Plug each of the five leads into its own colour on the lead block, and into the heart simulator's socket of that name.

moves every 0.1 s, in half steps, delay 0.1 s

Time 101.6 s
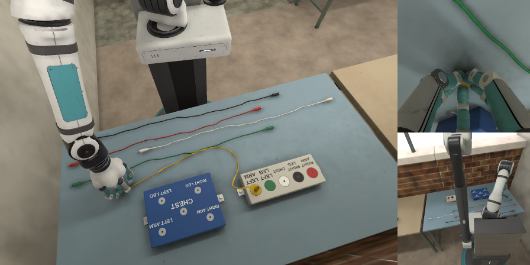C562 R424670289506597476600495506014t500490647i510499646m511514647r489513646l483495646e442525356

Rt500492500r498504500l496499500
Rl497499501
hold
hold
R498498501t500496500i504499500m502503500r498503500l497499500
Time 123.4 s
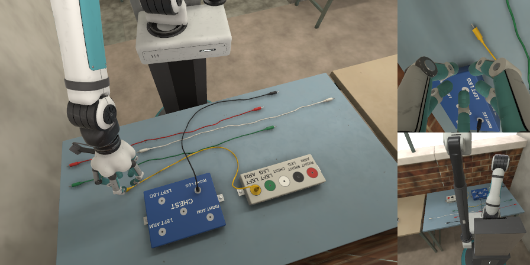C562 R435640288492595469589520540035t500474647i524492647m515521647r485521647l476492647e458507375

R393520513502510506500
R393524513505510503500
R393526513508512501500
R395532512510512500500
R399540511514510499500
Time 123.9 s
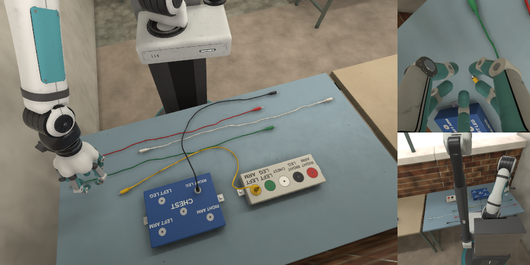C562 R406646291487596475592521532035t500474647i524492647m515521647r485521647l476492647e446511371

R403550510518508496500
R412558508518508494500
R429566507518508491500
R451566506520504490500
R474556503517502492500
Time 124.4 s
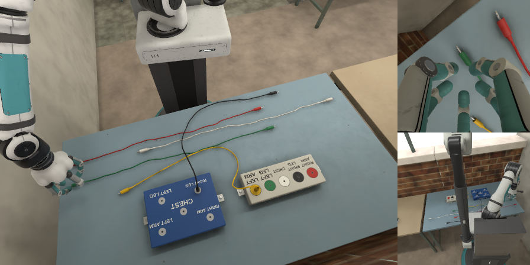C562 R384661294492599492596510528036t500474647i524492647m515521647r485521647l476492647e430526361

R488542501511502494500
R496522501
R498508501
hold
hold
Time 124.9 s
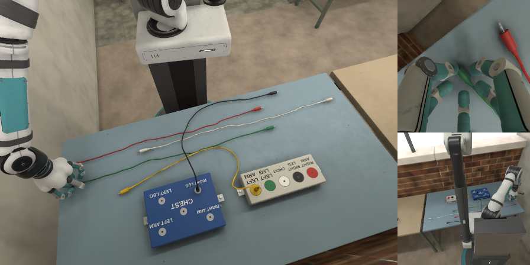C562 R381668294496600499596504527036t500474647i524492647m515521647r485521647l476492647e425536356

hold
hold
R503500500
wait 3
R498510501502500499500
R498518501503502500500
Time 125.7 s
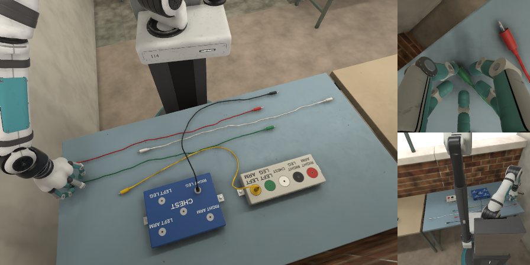C562 R381668294496600498596504527036t500474647i524492647m515521647r485521647l476492647e425536356

R498518501
R500512500
R501510502
R501508502
R501506502t500501499
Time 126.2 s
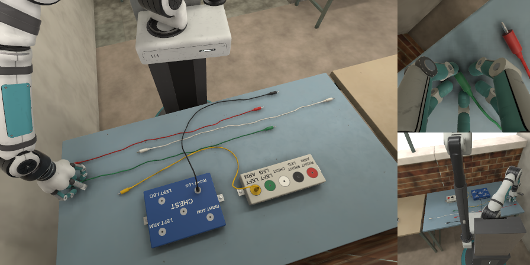C562 R381672294496600500596504527035t500474647i524492647m515521647r485521647l476492647e424538354

hold
hold
hold
hold
Rt500503500i497501500m498498500r502497500l504501499
Rt500499500i495501500m497496500r503496500l506502499
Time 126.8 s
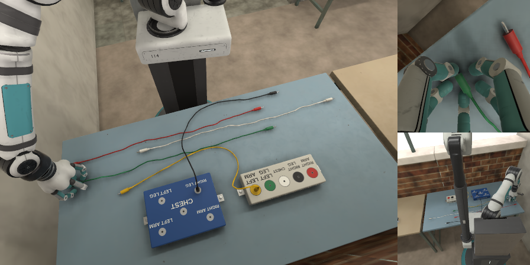C562 R381672294496600500596504527035t500475646i524492647m515521646r485521646l476492647e424539354

Ri495501500l505502500
Ri495501500m497496500r503496500l504501500
Ri495502500m497496500r503496500l504501500
Ri495502500m497496500r503496500l505501500
Ri495502500m497496500r503496500l505501500
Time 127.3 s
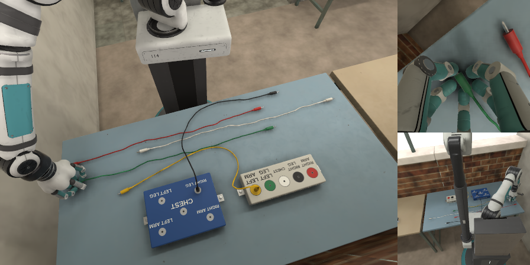C562 R381672294496600500596504527027t500474646i518494647m512516647r489516647l482494647e424539354

Ri495502500m500501500r499500500l505502500
Ri495502500m500501500l505502500
Ri494502499l501501499
Ri498500499m498498499r502498499l502500499
Ri498500498l502500498
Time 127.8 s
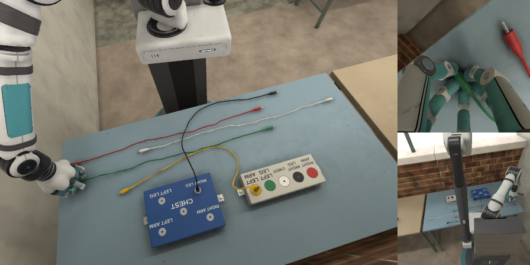C562 R381672294496600500596504527026t500474646i513496648m511515647r489515647l487496647e424538354

R501498502
R500488503r502498499
R500484503
R501490502
R500496500
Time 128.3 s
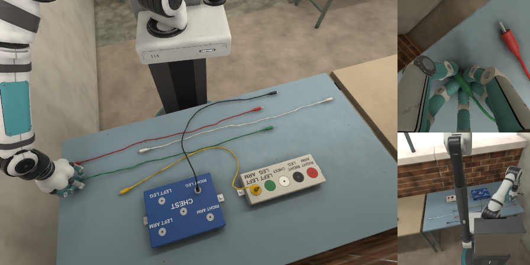C562 R381670294496600500596504527025t500473646i512496647m511514647r489514647l486496647e425537355

hold
hold
R501502502
R501498502t500506498i491503495m494492495r506492495l510503495
R503490500497500500500t500514493i480507486m487483487r513482487l521507486
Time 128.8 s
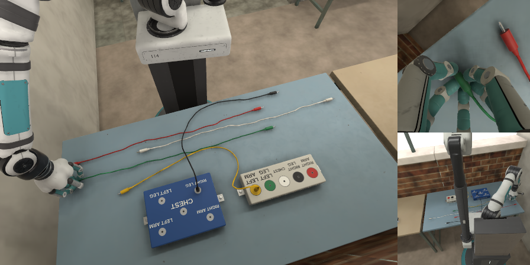C562 R381669294496600500596504527025t500474646i512496647m510514646r489514647l487496647e425537355

R503480500496500501500t500522488i470510476m481475478r519474478l531510476
R504474502497498502500t500521487i468510473m482476477r519476477l532509473
R517460499495498504500t500519489m483478480r517478480
R535440496492496503500t500513492r517480480l533509473
R557430491491492502500i470509475l532508474
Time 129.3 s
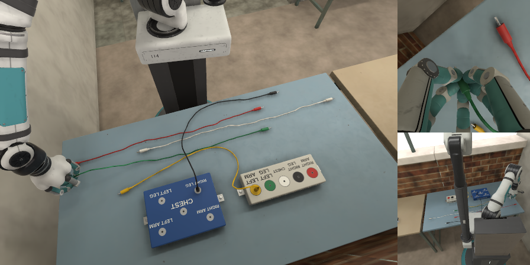C562 R384661293494600496596507528010t500482642i510497645m507508643r493508643l489497645e427531358

R577434485492490499500
R590446482493490498500i469510474
R599458480493488495500
R604468479497486492500
R604476479501486492500
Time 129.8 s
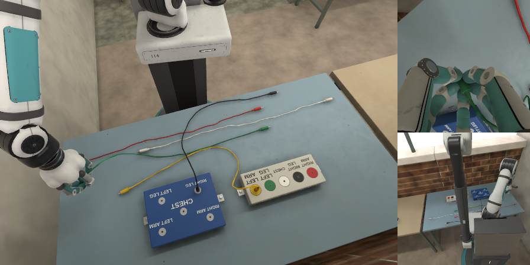C562 R406646288496599488593508536010t500482642i510497645m507508643r493508643l489497645e441518364

R605484478503488490500
R608492479503488488500
R608498479506486485500
R607504477510486484500
R605514475513486484500t500513493i469510473m483480480r516481481l533507473
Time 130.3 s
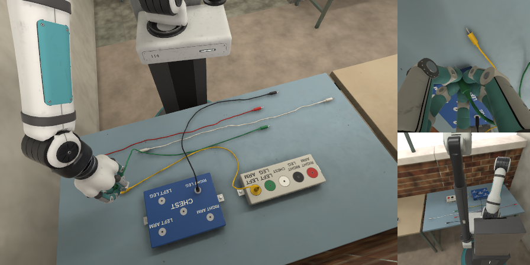C562 R433642283506599491588499547010t500482642i510497645m507508643r493508643l489497645e451515363

R604522477516486482500
R592530481521486481500
R572536484522488483500t500516490i469510474m483479479r517478479l531510474
R547538488519492485500
R522532495515496490500
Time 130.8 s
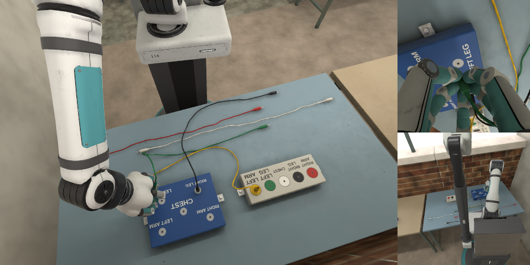C562 R460649278522597512580475555009t500482643i510497645m507508643r493508643l489497645e457526351

R507522499511498494500
R501510502505500496500
hold
hold
hold
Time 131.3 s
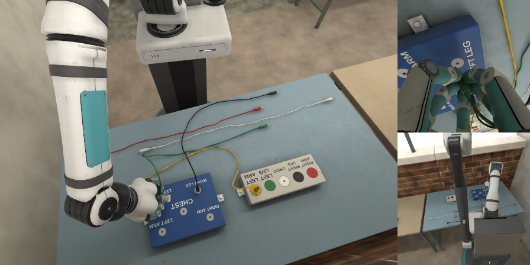C562 R462653277526595518578468554009t500482643i510497645m507508643r493508643l489497645e457532346

hold
hold
R498502501
hold
hold
hold
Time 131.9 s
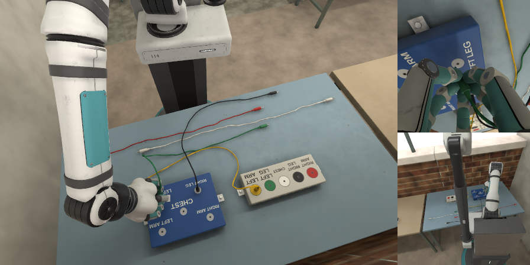C562 R462653277526595518578469554009t500482643i510497645m507508643r493508643l489497645e457532346

R498500501502508493500
R497502500507516487500
R496504501511520481500
R497504500511522479500
R497504500513524477500
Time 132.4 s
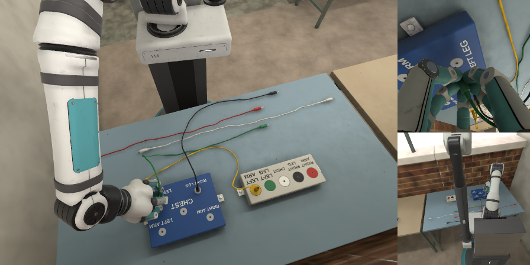C562 R462654277537591520580458543009t500482643i510497645m507508643r493508643l489497645e454535344

R496506501514522479500
R497506500515520480500
R498506501515518483500
R498510501509512488500
R498514501
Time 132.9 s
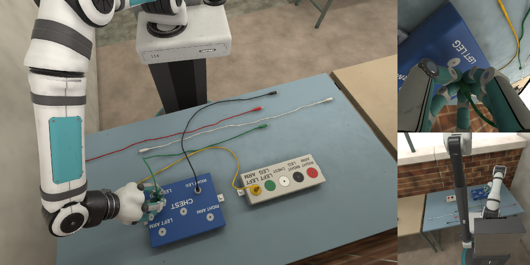C562 R462654277556580522577440521009t500482643i510497645m507508643r493508643l489497645e447543341

R500516503
R500514503
R500514503
R498514501
R498512501
